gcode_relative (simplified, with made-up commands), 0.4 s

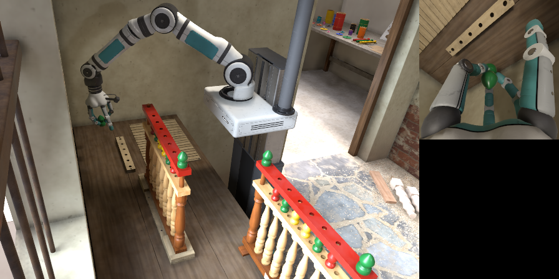R 594 -297 209, -8 4 -100, 100 2 -8, 20, tips 0 -17 145, 93 -30 144, 10 15 146, -11 15 146, -90 -29 145. Base. Camera 712 1169 1004, -36 -77 -52, -92 38 7

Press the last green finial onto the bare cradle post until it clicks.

G91 G1 X-23.2 Y56.6 Z74.8 A-0.4 B-0.2 C0.0 S4.6
